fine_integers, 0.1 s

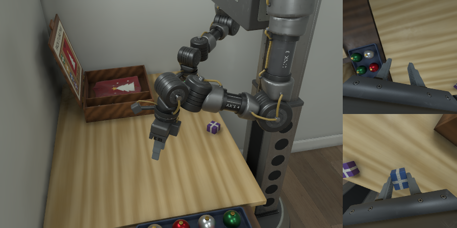R 207 -144 823, 0 0 -100, 63 -78 0, 36. L 423 279 952, 21 0 -98, -49 -87 -10, 44. Base. Camera 545 1004 1610, -18 -79 -58, -97 24 -2
20683,-14413,82261,29584,10499,-22,3554,42313,27918,95236,-29666,7937,-3110,4446,0,0,0

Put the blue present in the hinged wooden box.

22869,-15229,83437,29124,11749,-21,3278,42324,27922,95233,-29666,7938,-3108,4446,-1,0,1
